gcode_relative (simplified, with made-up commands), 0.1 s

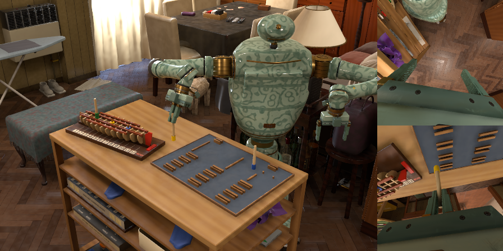R 411 -473 208, 36 -32 -88, 68 73 1, 10. L 371 234 95, 0 0 -100, 0 100 0, 110. Base. Camera 1999 -391 1016, -88 -1 -47, 0 100 -1

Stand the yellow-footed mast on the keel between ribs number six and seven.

T1 G91 G1 X-11.6 Y-19.8 Z3.0 A0.1 B-0.1 C-2.2 S0.2
